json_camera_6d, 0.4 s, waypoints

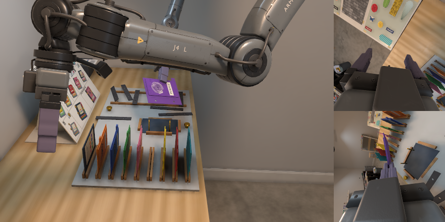R -17 -118 1230, -7 81 -58, -48 48 73, 4. L -212 47 564, -14 98 13, -31 -17 93, 94. Base. Camera 1496, 4 -88 -48
{"right": {"position": [-0.017, -0.118, 1.230], "rotation": [-0.871, -0.335, -0.358, -0.485, 0.478, 0.732], "gripper": 0.004}, "left": {"position": [-0.212, 0.047, 0.564], "rotation": [-0.940, -0.088, -0.330, -0.312, -0.170, 0.935], "gripper": 0.094}, "base": [0.000, 0.000, 0.000]}

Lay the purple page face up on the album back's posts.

{"right": {"position": [-0.013, -0.077, 1.253], "rotation": [-0.947, -0.288, 0.139, -0.122, 0.726, 0.677], "gripper": 0.000}, "left": {"position": [-0.212, 0.047, 0.564], "rotation": [-0.940, -0.089, -0.330, -0.313, -0.169, 0.935], "gripper": 0.094}, "base": [0.000, 0.000, 0.000]}
